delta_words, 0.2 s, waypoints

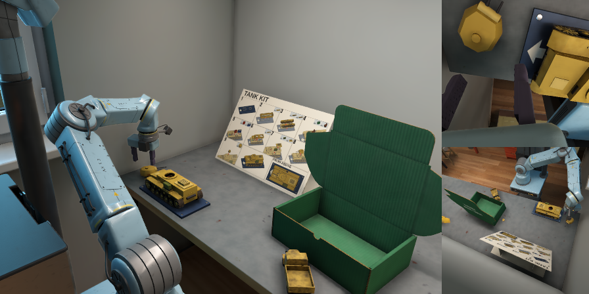R -235 582 1165, 2 100 5, 92 0 -40, 61. Camera 663, 1 41 91, 100 -1 0

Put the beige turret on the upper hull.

R left 5 down 5 away 4 tipnear 1 cw 10 tipleft 1
